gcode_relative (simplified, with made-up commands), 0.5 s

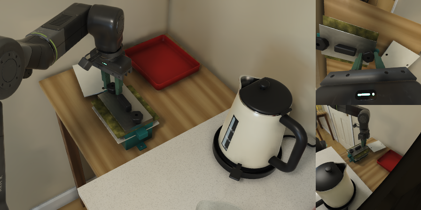R 521 -375 112, 0 0 -100, 77 63 0, 33. Camera -223 -273 838, 65 -21 -73, -28 -96 3

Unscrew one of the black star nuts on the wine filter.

G91 G1 X-0.5 Y0.1 Z0.4 A-0.1 B-0.3 C63.2 S25.1
